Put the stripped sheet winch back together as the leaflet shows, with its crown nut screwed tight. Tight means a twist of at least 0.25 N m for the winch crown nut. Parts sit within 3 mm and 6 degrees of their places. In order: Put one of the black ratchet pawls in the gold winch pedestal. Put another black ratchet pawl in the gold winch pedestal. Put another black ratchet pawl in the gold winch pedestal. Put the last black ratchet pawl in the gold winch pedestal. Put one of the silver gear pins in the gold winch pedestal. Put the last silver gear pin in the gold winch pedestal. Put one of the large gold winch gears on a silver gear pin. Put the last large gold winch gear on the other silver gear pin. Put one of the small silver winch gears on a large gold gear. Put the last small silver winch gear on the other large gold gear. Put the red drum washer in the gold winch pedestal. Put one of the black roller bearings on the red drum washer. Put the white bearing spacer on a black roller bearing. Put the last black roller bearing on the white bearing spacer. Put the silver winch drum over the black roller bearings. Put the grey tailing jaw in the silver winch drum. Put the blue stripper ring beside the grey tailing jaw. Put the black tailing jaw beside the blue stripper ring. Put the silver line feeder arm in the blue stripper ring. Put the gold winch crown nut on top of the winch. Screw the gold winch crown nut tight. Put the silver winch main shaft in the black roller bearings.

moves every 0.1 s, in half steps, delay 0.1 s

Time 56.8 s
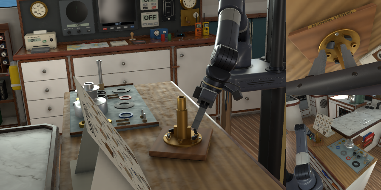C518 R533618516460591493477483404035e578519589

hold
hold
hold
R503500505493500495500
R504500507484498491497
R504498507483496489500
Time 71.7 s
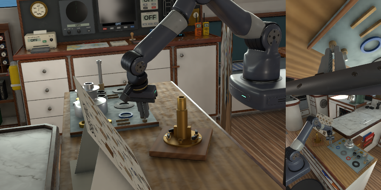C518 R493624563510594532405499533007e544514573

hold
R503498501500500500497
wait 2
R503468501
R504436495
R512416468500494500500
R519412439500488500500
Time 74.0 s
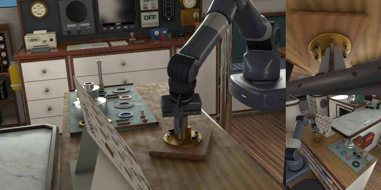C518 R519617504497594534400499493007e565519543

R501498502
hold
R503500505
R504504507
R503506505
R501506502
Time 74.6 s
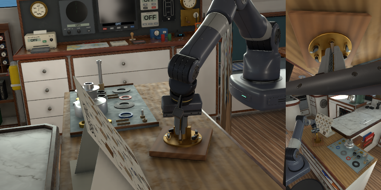C518 R520618505497594534400499493007e565519543

hold
R503502501
hold
R504504503
R502504504499500498500
hold
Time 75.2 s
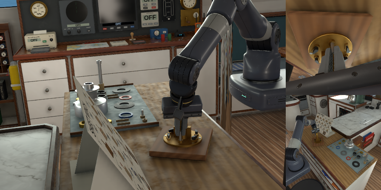C518 R520619505497594534400500493007e565519543

R501506502
R500502500
R500502500
R501504502
hold
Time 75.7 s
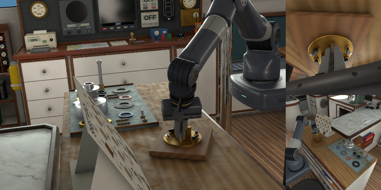C518 R520620505497594534400500493007e565520543

hold
R503502501498500501511
hold
hold
hold
hold
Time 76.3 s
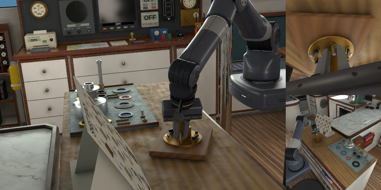C518 R520621505497594533400499493018e565520543

hold
hold
hold
R501496502
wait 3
R492464502
R480428502500504500500
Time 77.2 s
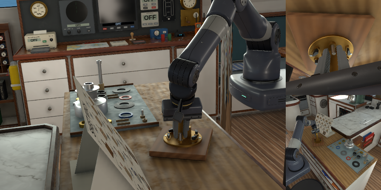C518 R519618505497594533400499493018e565519544

R463408504500518500500
R447404511500534500504
R438408532500546500500
R438418554502554499504
R443440579500558500500
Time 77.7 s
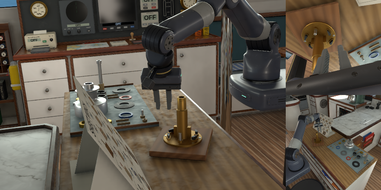C518 R503591513510594532405500532026e558518551

R449466598500558500504
R460490611499558498500
R471510614500558500504
R478522614500558500500
R483534612500558500500
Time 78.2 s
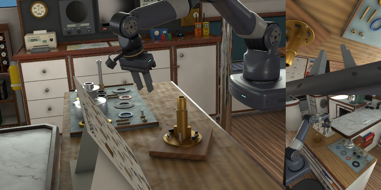C518 R494592539525594522432500573034e549511568

R488546611500558500500
R492552607500556500500
R494558601500550500500
R496562589500542500503
R500564566500526500500
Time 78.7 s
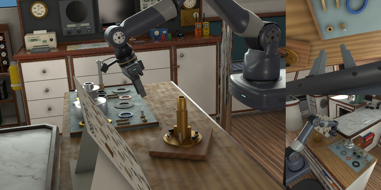C518 R491607567533594508476501597036e542510585

R502560542500512500500
R503536519
hold
hold
hold
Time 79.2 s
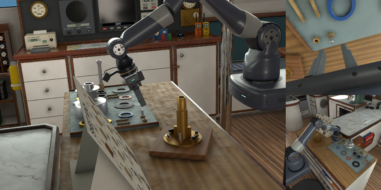C518 R491616573533594506481501598037e540513588

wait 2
R500520500501500502493
R500540500
R501542502500500500493
R501528502
R504514503500500500495
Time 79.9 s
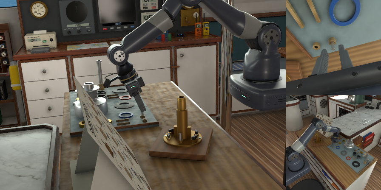C518 R491624573533594506481500598025e537517587

hold
hold
R500498500500500500493
hold
R501500502498500501495
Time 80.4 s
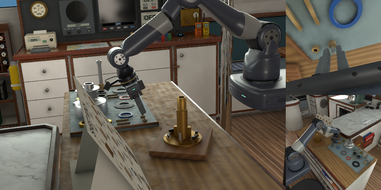C518 R491624573533594506481500598013e537518587

hold
R503498501500500500497
R503498501
hold
hold
